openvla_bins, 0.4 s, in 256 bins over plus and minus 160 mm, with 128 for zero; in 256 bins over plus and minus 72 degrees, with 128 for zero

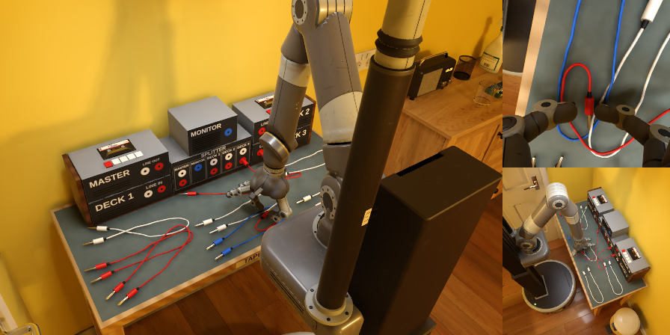R 45 139 1365, -10 74 66, -77 -48 42, 20, tips 0 -23 158, 30 125 157, 0 20 160, -30 123 159. Camera 996, 4 -78 -63

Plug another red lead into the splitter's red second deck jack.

124 139 140 128 125 126 34 128 128 128 128 128 128 128 128 128 128 128 128
